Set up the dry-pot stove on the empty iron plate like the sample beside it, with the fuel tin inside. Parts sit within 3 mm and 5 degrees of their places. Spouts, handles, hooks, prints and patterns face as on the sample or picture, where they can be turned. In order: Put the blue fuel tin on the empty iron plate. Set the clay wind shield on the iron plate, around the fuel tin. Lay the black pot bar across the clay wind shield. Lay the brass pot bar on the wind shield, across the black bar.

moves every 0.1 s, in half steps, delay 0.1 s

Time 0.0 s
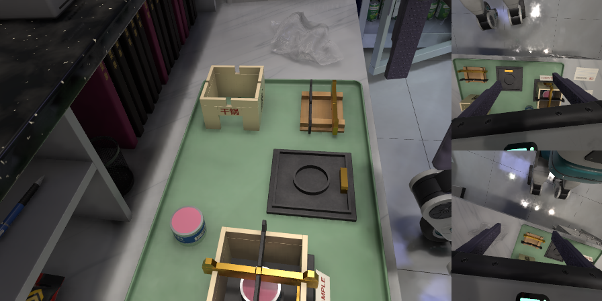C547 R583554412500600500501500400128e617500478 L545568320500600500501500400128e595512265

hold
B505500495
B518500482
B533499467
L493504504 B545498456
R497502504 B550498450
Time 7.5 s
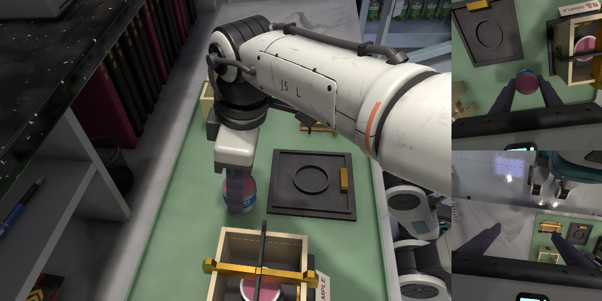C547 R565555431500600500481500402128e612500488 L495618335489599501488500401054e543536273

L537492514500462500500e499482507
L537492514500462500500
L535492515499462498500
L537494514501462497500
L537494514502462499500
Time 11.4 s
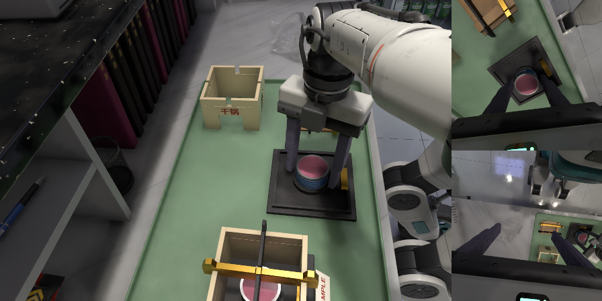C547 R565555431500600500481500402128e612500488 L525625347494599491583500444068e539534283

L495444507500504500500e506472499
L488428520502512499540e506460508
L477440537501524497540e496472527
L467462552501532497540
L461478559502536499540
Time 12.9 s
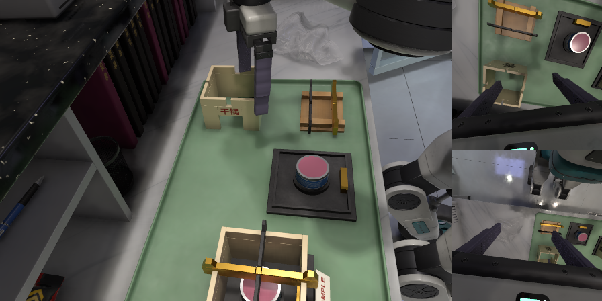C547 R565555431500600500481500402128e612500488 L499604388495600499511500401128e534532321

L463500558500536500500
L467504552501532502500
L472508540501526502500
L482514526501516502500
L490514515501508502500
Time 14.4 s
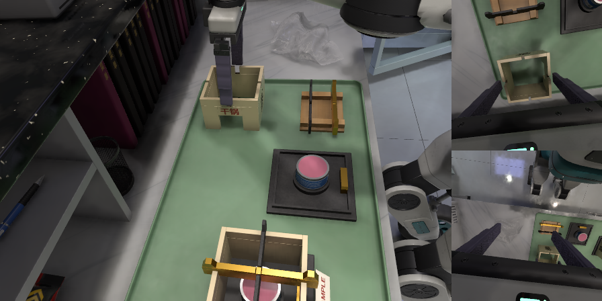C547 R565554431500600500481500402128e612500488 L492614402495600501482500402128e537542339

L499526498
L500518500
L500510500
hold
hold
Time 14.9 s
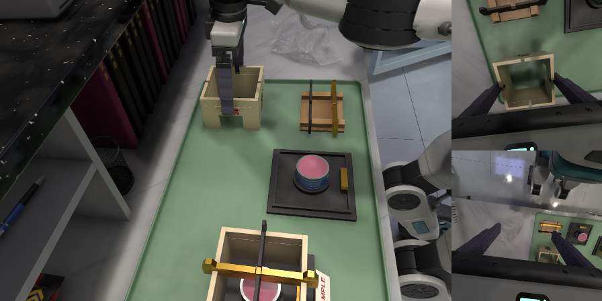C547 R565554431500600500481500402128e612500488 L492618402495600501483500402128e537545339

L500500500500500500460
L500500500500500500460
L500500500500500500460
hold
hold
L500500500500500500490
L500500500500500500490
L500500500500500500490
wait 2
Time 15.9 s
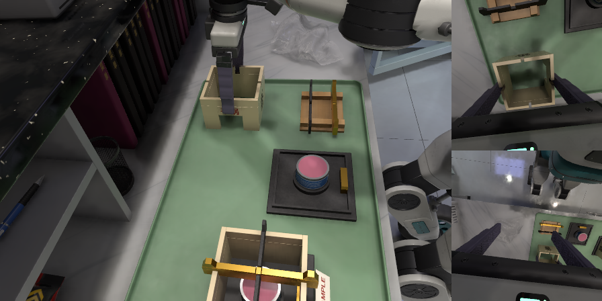C547 R565554431500600500481500402128e612500488 L492618402495600501482500402120e537545339

hold
hold
L501486497500498500500
L505472493500494500500e497476486
L511460483502484499500e492466468
L520454469500474500500
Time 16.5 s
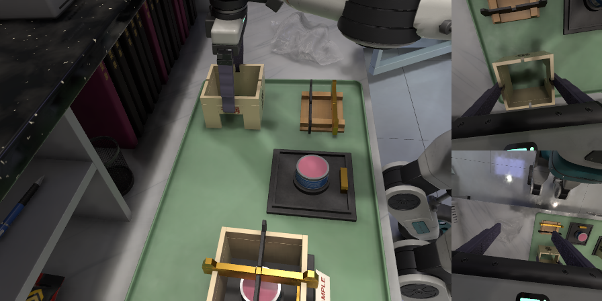C547 R565555431500600500481500402128e612500488 L492616401495600501485500401120e537542338

L524460460500468500500
L526470456500464500500
L529478457501464497500
L527478458501464497500
L526482456499464498500e500476453
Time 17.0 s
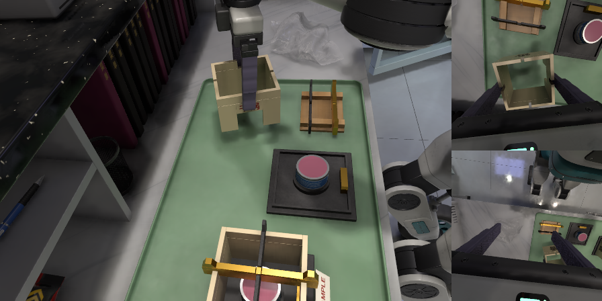C547 R565555431500600500481500402128e612500488 L499607389495600499519500402120e534534320

L526482456500466500500e501476452
L529484457500466500500e502480453
L529486457499464498500e504482457
L527486458499464498500e505484459
L527486458500464500500e507484458
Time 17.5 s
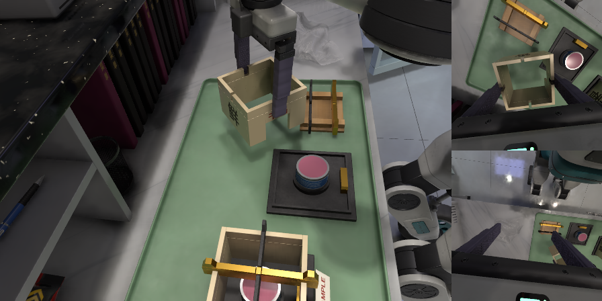C547 R565555431500600500481500402128e612500488 L507604377496600497551500414120e534528307

L529488457500464500500e509484457
L529488457499464498500e510486459
L527488458499466498500e510488459
L526488456500466500500e511488458
L526490456500464500500e514488458
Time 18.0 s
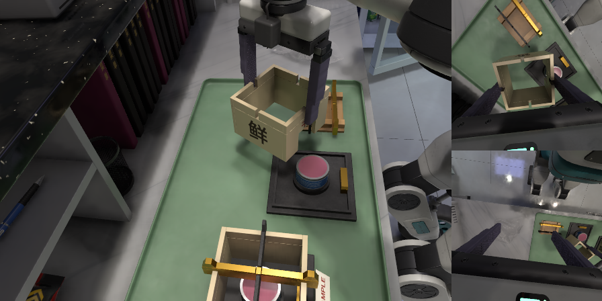C547 R565554431500600500481500402128e612500488 L514601365497600496577500436120e537524295

L527492458500464500500e515490460
L527494458499464498500e515492460
L529496457499466498500e515494460
L527502458500466500500e517496459
L527510461500466500500e516500462
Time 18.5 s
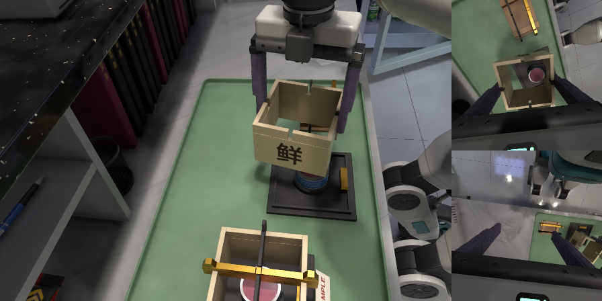C547 R565554431500600500481500402128e612500488 L522600353498600495594500466120e541523283

L521528471499474498500e508510473
L513542482500484500500e501516486
L506540490
L501526497
L500510500
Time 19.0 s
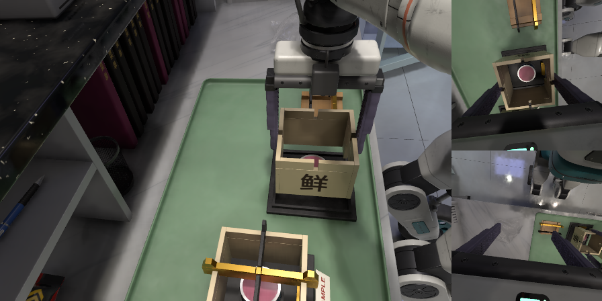C547 R565555431500600500481500402128e612500488 L526609347499600495599500483120e542526279

L501500502
hold
hold
L500506500
L500514500497500499500
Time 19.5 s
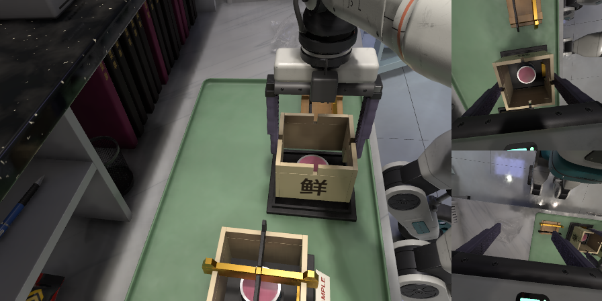C547 R565554431500600500481500402128e612500488 L526611347499600495599500483120e542527279

L500520500
L498520501
L500516500
L502510499
L500504500
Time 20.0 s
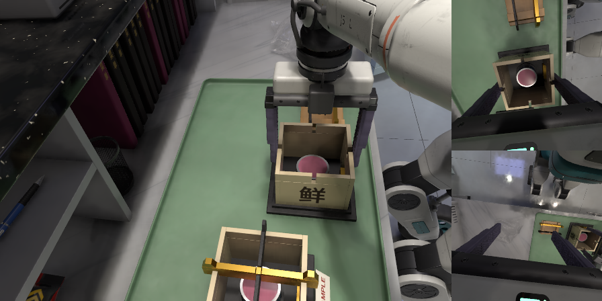C547 R565554431500600500481500402128e612500488 L525616347500600494599499483120e541530281

hold
hold
L500502500500500500510
hold
hold
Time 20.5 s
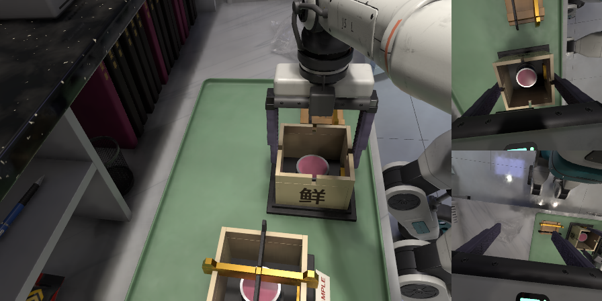C547 R565554431500600500481500402128e612500488 L525616347499600494599500483123e541530280

hold
hold
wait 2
L500486500
L500468500
L502442504
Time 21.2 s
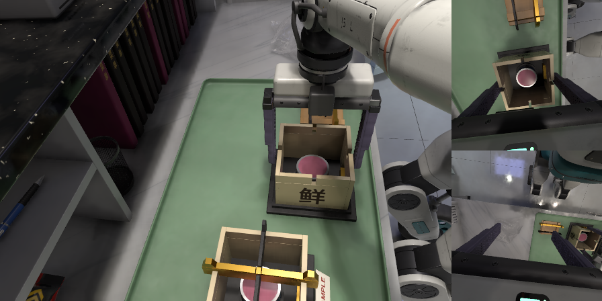C547 R565555431500600500481500402128e612500488 L525614347499600494599500483128e541528280

L502428512e508462507
L505444543502500499500
L511472576502500499460
L513502593502500499460
L514524597504500500460
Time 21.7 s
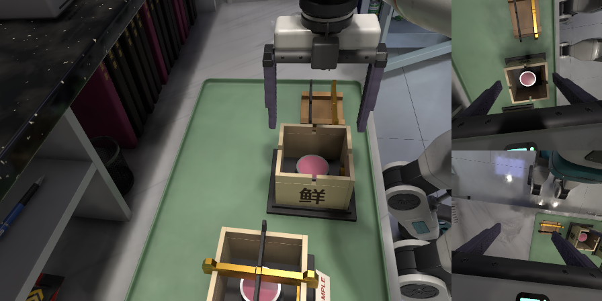C547 R565555431500600500481500402128e612500488 L527602359500600495599499483128e539523292

L514536594e479512584
L513540593504500500460e485512583
L513542591505500502460
L512544586505500502460
L510544574504500500460
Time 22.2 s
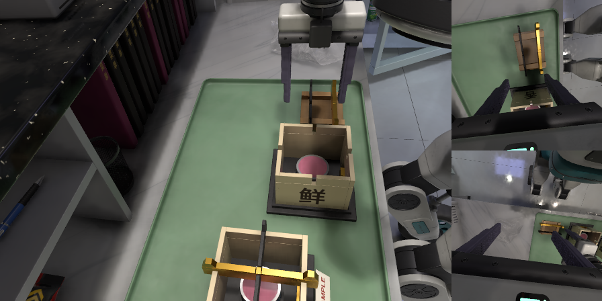C547 R565555431500600500481500402128e612500488 L531612385500600498599500483088e535528316

L508542557504502500460
L505532534503502501460
L501522515501500502480e501506515
L500512504e501498506
Le500500500
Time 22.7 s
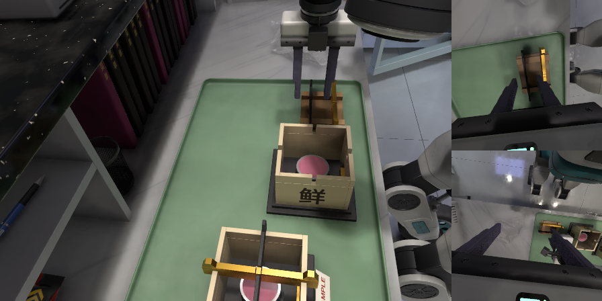C547 R565554431500600500481500402128e612500488 L533621396500600499598500482031e535532324

hold
hold
hold
hold
L497510499502500499500
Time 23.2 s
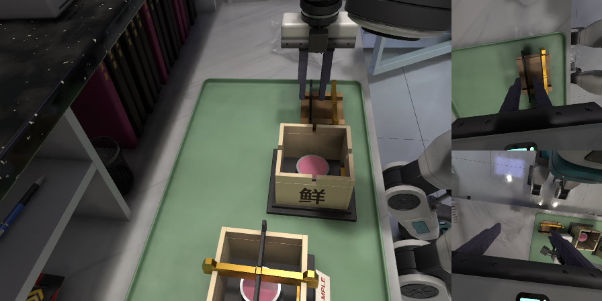C547 R565554431500600500481500402128e612500488 L533621396500600500598500482028e535533324

L497522499e498508501
L499530498e499508507
L500532500e500506509
L500524500e500506509
L500514500e501500506
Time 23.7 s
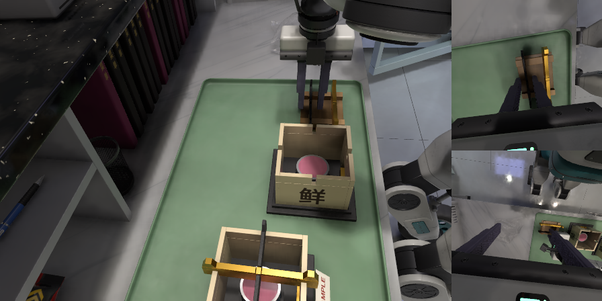C547 R565554431500600500481500402128e612500488 L533628396500600500598500482028e534535325

Le500500504
L500502500
hold
L500500500500500500472
L500500500
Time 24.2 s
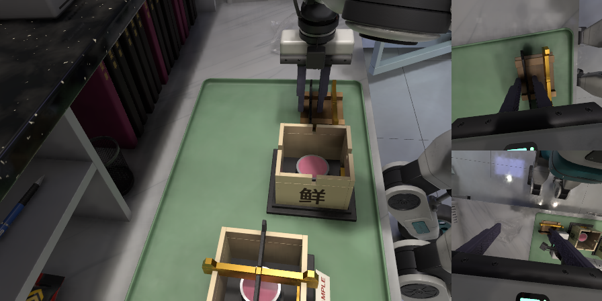C547 R565555431500600500481500402128e612500488 L533629396500600500598500482028e534535325

hold
L500502500
hold
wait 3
L500486500
L500468500
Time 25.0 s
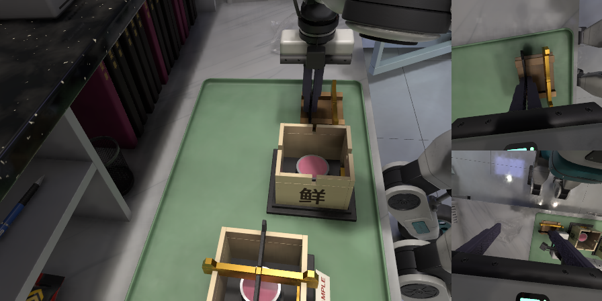C547 R565555431500600500481500402128e612500488 L533629396500600500598500482004e534534325

L498436496
L499414485
L495410462e508448452
L491420437499498498500e510452433
L488436418e510464417
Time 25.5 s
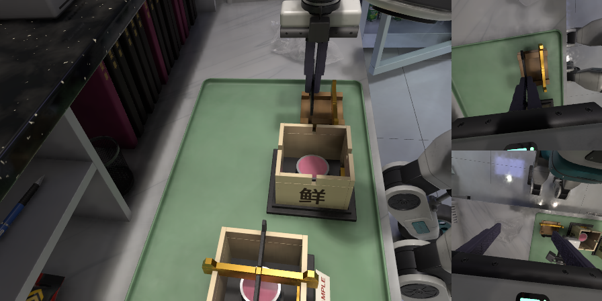C547 R565555431500600500481500402128e612500488 L532610390500600501598500483004e536523314

L487452405e512476405
L487466396e519486399
L486474394e524492401
L484480395e529498402
L485490397
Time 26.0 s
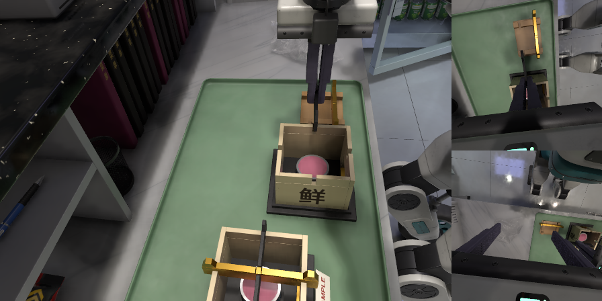C547 R565554431500600500481500402128e612500488 L528599363500600501599500483004e542519286

L490516422
L492536452
L498538479
L500528496
L500512500
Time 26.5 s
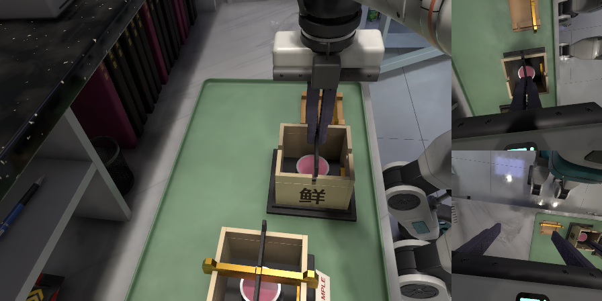C547 R565555431500600500481500402128e612500488 L526605347501600500599499483004e544524276

L500504500
hold
hold
L498504501
L498510501501500502500
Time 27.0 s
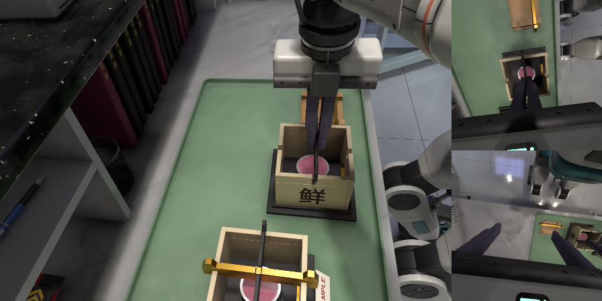C547 R565554431500600500481500402128e612500488 L526606347501600500599500483004e544524276

L500514500
L500518500
L500520500
L500518500
L500512500
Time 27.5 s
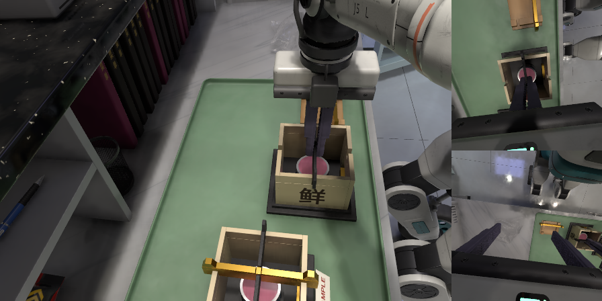C547 R565554431500600500481500402128e612500488 L525611347500600501599500483004e544527276

L500508500
hold
hold
L500502500500500500523
hold
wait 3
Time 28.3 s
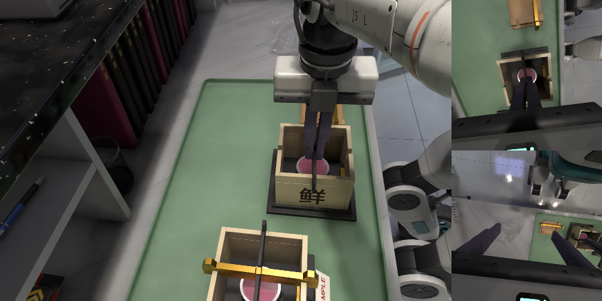C547 R565555431500600500481500402128e612500488 L525612347500600501599500483023e543527276

hold
hold
hold
hold
L501486502
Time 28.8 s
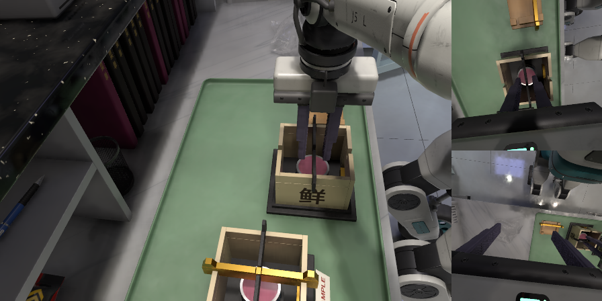C547 R565554431500600500481500402128e612500488 L525612347500600501599500483027e543527276

L502470504e505480504
L506448511
L511436524
L520452550
L533480573
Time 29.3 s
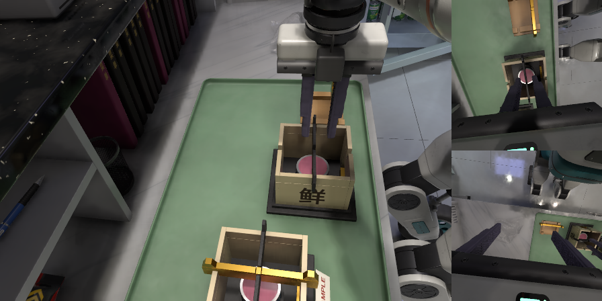C547 R565554431500600500481500402128e612500488 L528600354500600501599501483027e543521281

L536508583
L537524582e476494586
L537534582500502500500e489472594
L537540582e511440610
L534546577500500500500e528432619
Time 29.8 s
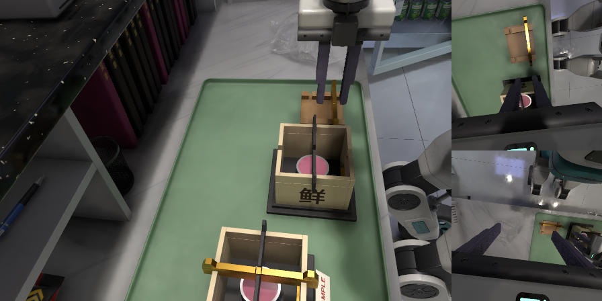C547 R565555431500600500481500402128e612500488 L539607376500600499598500482027e540513306

L528550569e530450615
L521552552e524476591
L514550535e515494567
L508540519e508502541
L501526506e503504519
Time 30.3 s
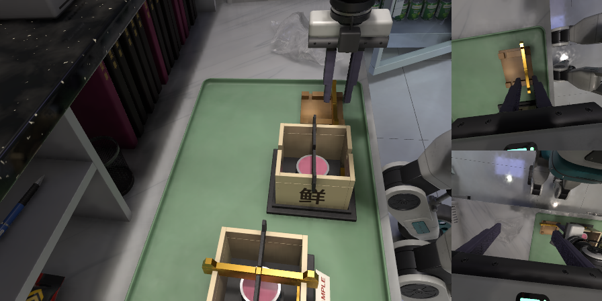C547 R565554431500600500481500402128e612500488 L544620389500600499599500483027e546507330

L500512500e500502504
hold
hold
hold
L502512499
L501522497e500506509
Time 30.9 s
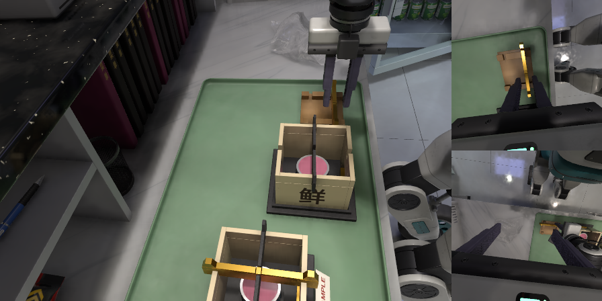C547 R565554431500600500481500402128e612500488 L544622389500600500599500483027e546507331

L499530498e501506515
L500530500502500499500e501508518
L501524502e501506515
L500516500
hold
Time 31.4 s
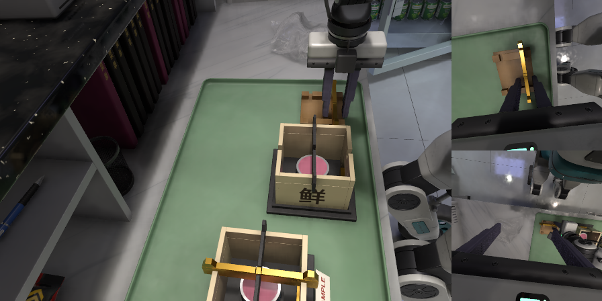C547 R565555431500600500481500402128e612500488 L544629389500600500599500483027e546509335

L500502500
L500500500500500500472
hold
L500502500
hold
hold
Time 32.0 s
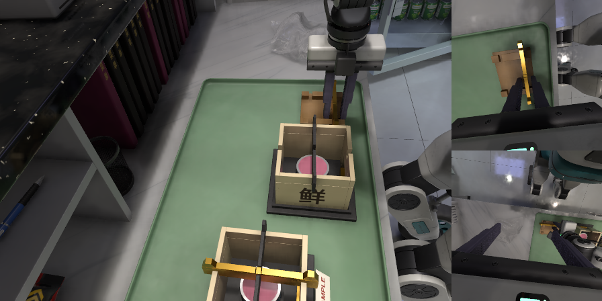C547 R565554431500600500481500402128e612500488 L544630389500600500599500483008e546510335

hold
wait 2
L500486500
L499468498500502500500
L496440497500506500500
L496418493500510500500
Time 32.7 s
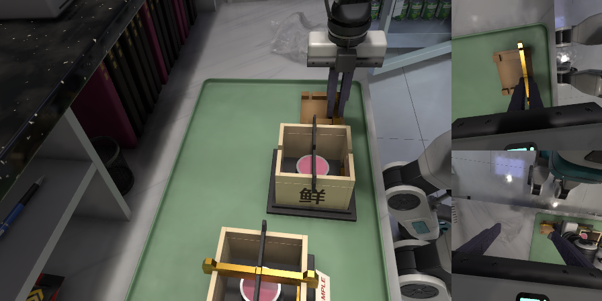C547 R565555431500600500481500402128e612500488 L544625388500600500598500482008e547506331

L491414482500518500500
L486424474500528500500
L482440471500532500500e504482448
L481456469500534500500e503490455
L481466469500536500500
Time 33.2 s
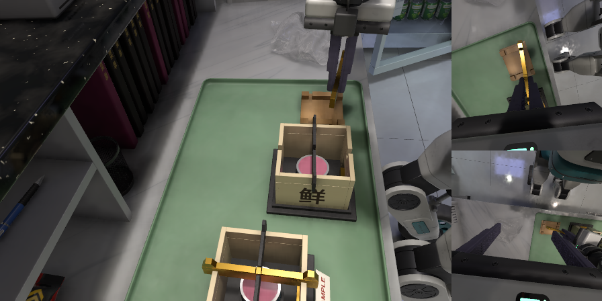C547 R565554431500600500481500402128e612500488 L541605383500600500591500459008e548500316

L481474469500536500500
L481478469500534500500
L483480468498534501500
L483482468497534499500
L481484469499536498500
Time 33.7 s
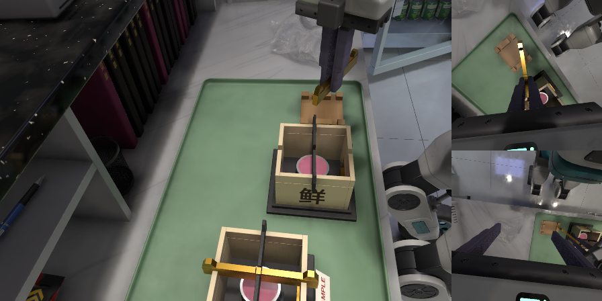C547 R565554431500600500481500402128e612500488 L536599374500600500572500431008e547502305

L479486470500536500500
L481488469500534500500e502504465
L483488468500534500500e503504467
L483488468500534500500e502510465
L482490467500536500500e501512468
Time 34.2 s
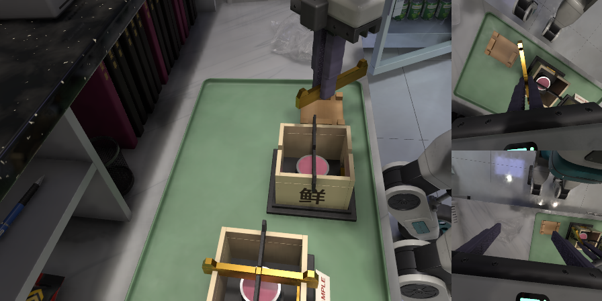C547 R565554431500600500481500402128e612500488 L531595366500600500548500412008e547503297

L481492469500536500500
L481492469500534500500
L481494469500534500500
L481496469497536499500
L481498469497536499500
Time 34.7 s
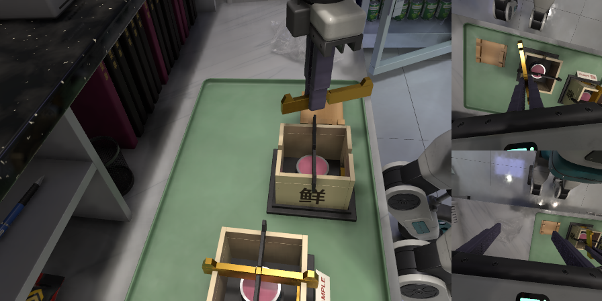C547 R565555431500600500481500402128e612500488 L525593356500600500513500401008e547508286

L483506468500534500500
L484514470500532500500
L488532477500524500500e497518486
L493548488500514500500e493518495
L497542495500506500500e491518500
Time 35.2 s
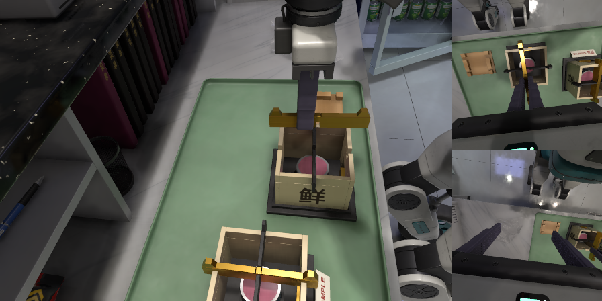C547 R565555431500600500481500402128e612500488 L521599349500600500485500401008e546514281

L499526498e495510503
L500512500
hold
hold
hold
L502504499
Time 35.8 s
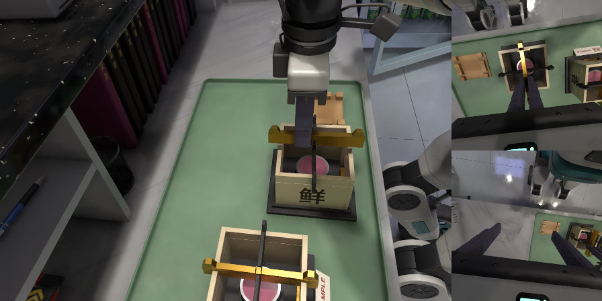C547 R565554431500600500481500402128e612500488 L520605349500600499483499401008e545515282

L502512499
L502518499
L501522502501500497500
L501522502
L500520500
